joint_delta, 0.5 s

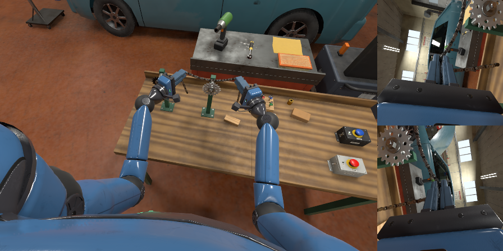R joints -5 13 91 64 -31 29, 704 -59 369, 84 54 0, -1 0 100, 8. L joints 10 10 95 70 -39 25, 690 188 368, 90 -44 0, 0 -1 -100, 8. Torso joints 845. Base. Camera 98 17 917, 52 12 -85, 23 -97 0

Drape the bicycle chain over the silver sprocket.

R500497477532508462492 L502497477525505468492 B500500500
